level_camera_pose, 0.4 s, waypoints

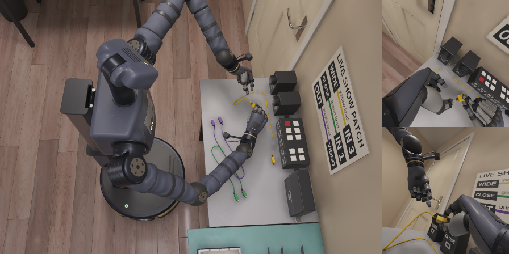R 342 1395 669, 24 45 86, 32 -87 37, 0, tips 15 35 124, 17 56 126, 6 45 63, -10 42 56, -22 42 51. L 311 1359 742, 33 62 -71, -56 -47 -68, 18, tips 15 -24 125, 15 -70 126, 6 -44 74, -10 -40 66, -22 -39 59. Base. Camera 2322, 3 93 38, 100 -3 0
R586849417524545586532413537000t500500500i500500500m500500500r500500500l500500500 L578840435533562429444453432018t500500500i500500500m500500500r500500500l500500500 B500500500

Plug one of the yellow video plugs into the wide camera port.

R584847422523543587530412536000t503517494i502483493r499501499 L577840435i499500500m500500499
